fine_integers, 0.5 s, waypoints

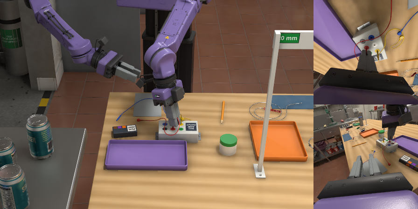R 511 9 111, 17 95 -26, 99 -17 0, 22. L 691 182 68, 13 25 -96, -91 43 -1, 4. Camera 2001 423 979, -82 -19 -54, -22 98 0
51082,926,11062,-15394,-12962,-11854,2155,69073,18230,6829,-15518,24402,2099,368

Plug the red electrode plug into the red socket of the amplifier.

51246,913,10975,-15412,-12957,-11845,2155,69069,18250,7029,-15562,24478,2148,30
